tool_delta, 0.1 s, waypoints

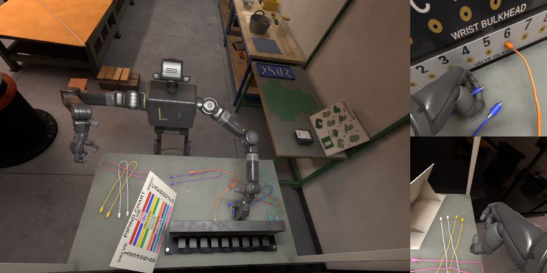R -428 887 436, 31 94 -16, -47 1 -88, 25, tips 16 19 106, 16 74 108, 6 44 74, -10 40 66, -21 39 60. L 359 1202 267, -36 93 -1, -1 0 100, 1, tips 18 -34 106, 18 -57 108, 7 -44 66, -9 -40 59, -21 -40 53. Base. Camera 2057, 12 81 57, 99 -15 0

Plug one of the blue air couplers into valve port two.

R500499500499500501501t501500500i500500500m500500500r500500500l500500499 L507500480500500499499t501497498i502508496m500500497r500499498l500499498 B499500500
